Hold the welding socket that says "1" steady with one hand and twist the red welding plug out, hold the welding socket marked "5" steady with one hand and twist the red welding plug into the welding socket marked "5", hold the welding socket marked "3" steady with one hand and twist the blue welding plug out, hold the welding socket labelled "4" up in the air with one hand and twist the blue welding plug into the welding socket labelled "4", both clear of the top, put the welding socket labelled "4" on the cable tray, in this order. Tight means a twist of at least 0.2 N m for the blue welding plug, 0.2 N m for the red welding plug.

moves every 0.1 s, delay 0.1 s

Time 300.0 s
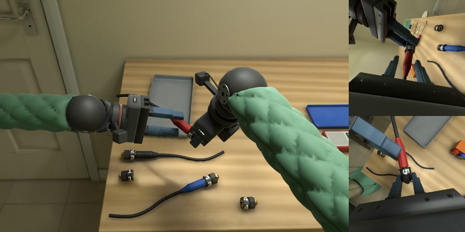C542 R514638383471591530567497574027e569589246 L503633390597521508479598494042e326636400

R507500497500501500500 L468480508e472474504
R518502495499502499500 L471474515e473464504
R532505492497502498500 L474471520e476457503
R544508489496503497500 L475470521
R550509488495503496500 L479475517
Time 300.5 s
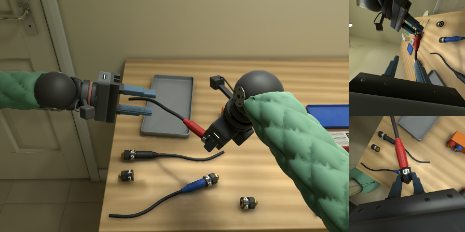C542 R525641381474592528569498572027e569592243 L487621398597521508479598494042e309621402

R552509488495504496500 L484481512
R553509488495504496500 L491489506
R554510487494504496500
R553509488494503496500
R549511489495503496500 L499499499
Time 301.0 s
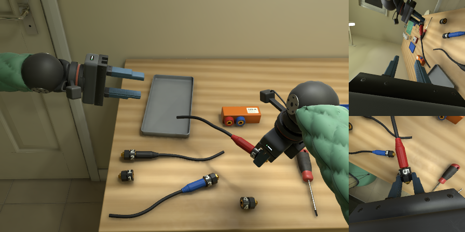C542 R555647375482596520574500568027e570601237 L482614403597521508479598494042e302609401

R539518490496503496500
R528526492497502497500
R515536495
R505543498e501501508
R500540499e500497509
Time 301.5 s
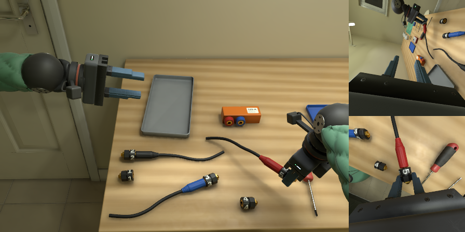C542 R571663371487598514576501565027e570604236 L482615403597522508479598494042e301609401

R498536498e500493510
R499522499e500493509
R499508499e500492510
R498501498
hold
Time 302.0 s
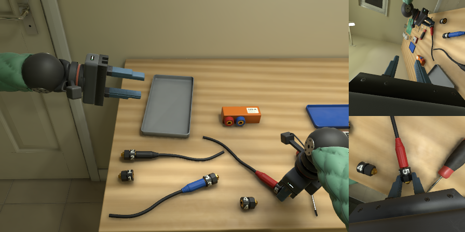C542 R571677371487598514576501565027e571605237 L482615403597522508479598494042e301609401

R499497499
hold
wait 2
L499499498
hold
hold
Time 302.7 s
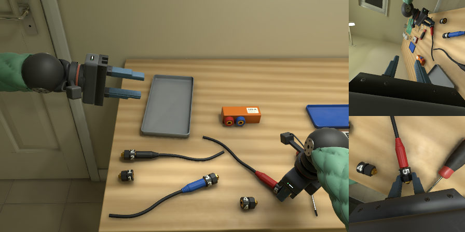C542 R571677371487598515576501565027e571605237 L482615403597522508479598494042e301609401

hold
R499498499500500500520
hold
hold
R498497498
hold
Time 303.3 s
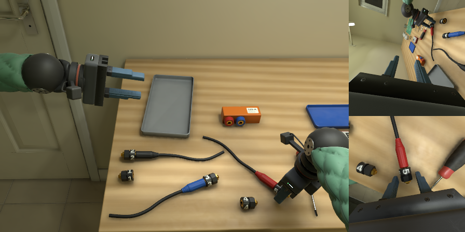C542 R571677371487598514576501565047e571605237 L482615403597521508479598494042e301609401

hold
hold
hold
R499489499
R499480499
R496470499500498499500
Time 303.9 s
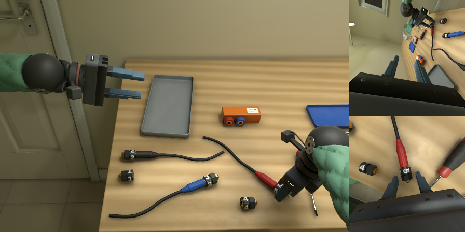C542 R571674372487598515576501565047e571605237 L482615403597522508479598494042e301609401

R491465500500493500500
R482472504500485500500
R474481507500478500500
R469490509500473501500 L499499499
R466493510501470501500e497473529
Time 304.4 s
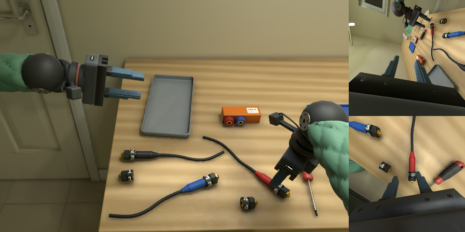C542 R563661374484598511556500583047e570599240 L482615403597521508479598494042e301609401

R466495509501470501500e496475531
R466496508500469501500e495475532
R465494509501469501500 L499498498
R465495509501470501500
R467495509500471501500
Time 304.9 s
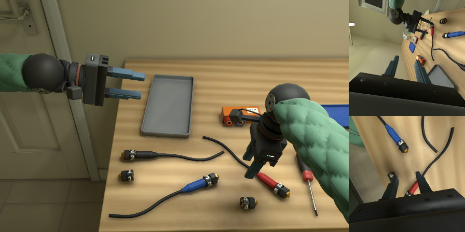C542 R544660380478598500501500600047e568587253 L482615403597522508479598494042e302610401

R470495508500473501500
R477496506500479501500
R485497503500487501500
R493497501500494500500
R497497499500498500500
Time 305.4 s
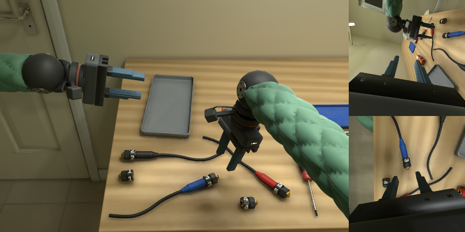C542 R532659384479597491462500593047e565579265 L482615403597522508479598494042e302610401

hold
R499498499
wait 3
R499498499
hold
R500498498
hold
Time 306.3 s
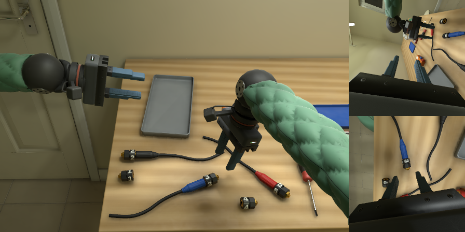C542 R532658384479597491462500592047e565578266 L482615403597522508479598494042e302610401

hold
hold
R495511498
R490525497
R488533496500499499500
R488534496
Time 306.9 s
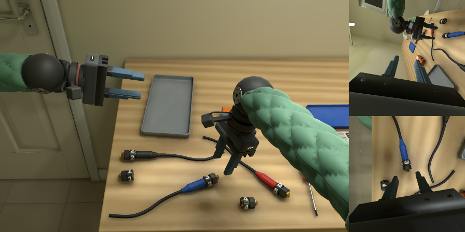C542 R530664383479597491462500592047e565580267 L482615403597521508479598494042e302610401

R491527497
R495516498
R498506498
hold
hold
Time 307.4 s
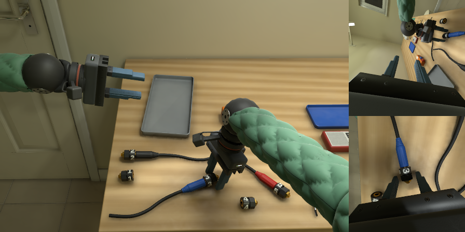C542 R527677382479597491461500592047e565581270 L482615403597522508479598494042e302610401

R499497499501500500460
R499498499500500500460
R499498499500500500460
R499498500500500500464
hold
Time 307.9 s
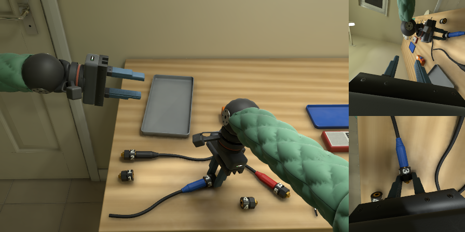C542 R527677382479597491461500592027e565582270 L482615403597521508479598494042e302610401

R499498499
hold
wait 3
R499490499e500502504
R499479499e500499501
R499465499
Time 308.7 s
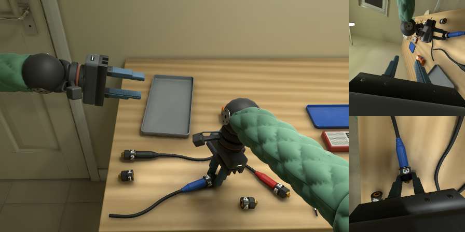C542 R527676382479597491461500592027e565582269 L482615403597522508479598494042e302610401

R499454499
R498451499500502500500
R498456500501504501500
R498465502501508502500
R497476503502512503500
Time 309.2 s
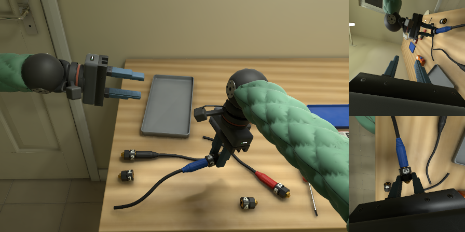C542 R527654382479597493464499593027e565578264 L482615403597521508479598494042e302610401

R496483504504515504500
R496487504505517504500
R497488504505518504500
R496488504505517503500
R496489505505517503500
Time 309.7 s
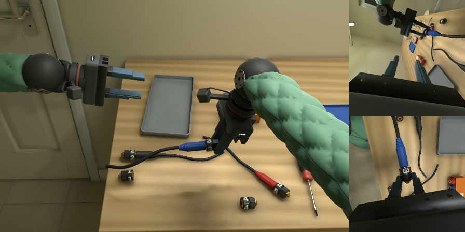C542 R526646385473596507493490599027e566580257 L482615403597522508479598494042e302610401

R497488505505517503500 L500499498
R497488505505517502500 L504501496500498500500
R497488504506517502500 L509503494500494498500
R498489504506516502500e502507496 L515506491499490496500e529559500
R498490504505515501500e501505498 L521509488499487495500e539569495
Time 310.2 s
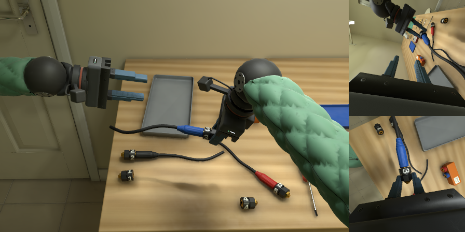C542 R524640388474593526525481595027e568583251 L484616402597521511480598493042e305618401

R499492503504511501500 L525512487500486495500e545570490
R498493501503507500500 L527519486500487495500
R498495500501504500500 L527525486500492496500
L524529487500496498500e533542485
L518525489e525528488
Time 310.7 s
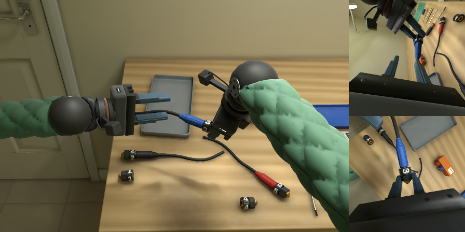C542 R524637390479591536543476587027e568585248 L498625395594514531489599489042e326652396

R498497499 L512517492e516517492
L506508495e510509495
Le506504498
L499499499
R499498499
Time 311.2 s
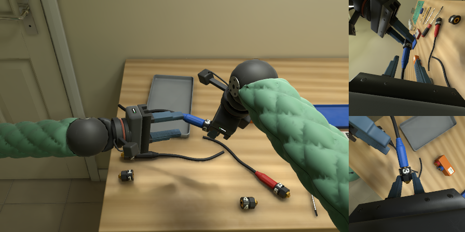C542 R524637390479591535543476587027e568585248 L505634392594513533490599489042e333661392

hold
hold
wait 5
L507498503
L516499506
L520500506e521495498
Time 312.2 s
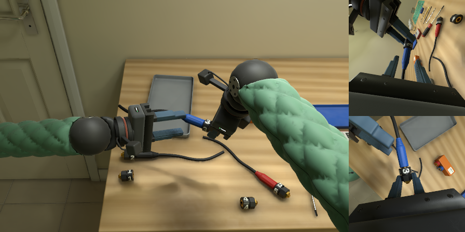C542 R524637390479591535543476587027e568585248 L507634393594513532490599489042e334661392

R499498499501500501500 L520501507e521492499
L515499505e516494499
L509499503e512498498
L503498501e508500498
Le505500499
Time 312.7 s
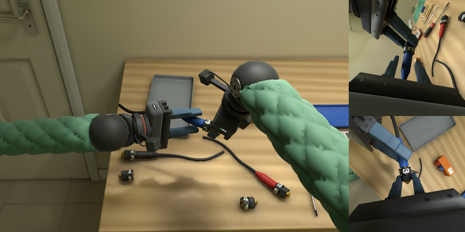C542 R524637390478591536543476587027e568585248 L516635396594513533490599489042e342658391

hold
L499498499500500500460
L499498499500500500460
L499498499501500500460
L499498499501500500464
L499498499500500500500
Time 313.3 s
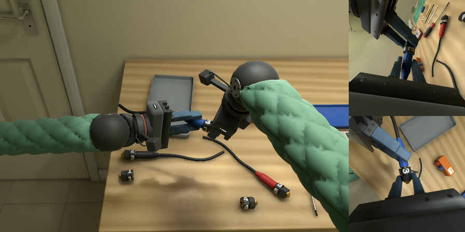C542 R524637390478591536543476587027e568586248 L516635396594513533490599489021e343658391

hold
hold
hold
hold
L499499499493500503500
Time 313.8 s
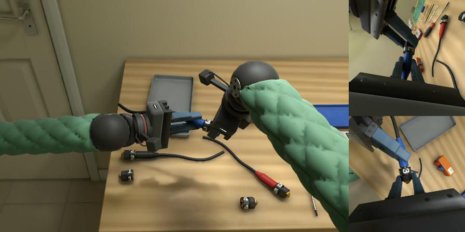C542 R524637390478591536543476587027e568586248 L516635397594513533490599489020e343658391

L499499499486499507500
L498499499483499508500
L498500498483499508500e507475506
L498500498483499508500
L498500498483499508500
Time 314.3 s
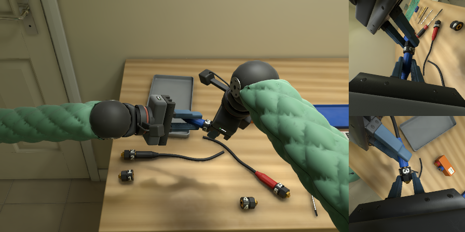C542 R524637390478591536543476587027e568586248 L516636396591531529479592467020e344648394

L498500498482499508500
R499497499 L498500498483499508500e510485501
L498499498483499508500
R499497499500500500500 L498499498483499508500
L498500498484499507500
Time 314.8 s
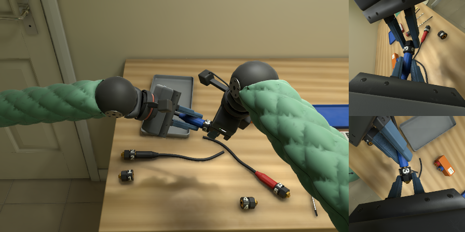C542 R524637390478591536543476587027e568586248 L515637396583553516467572439020e347638396

L498500498484499508500
L498499498484499508500e515494497
L498499497484499508500
L498498497484499508500
L498499497484499508500
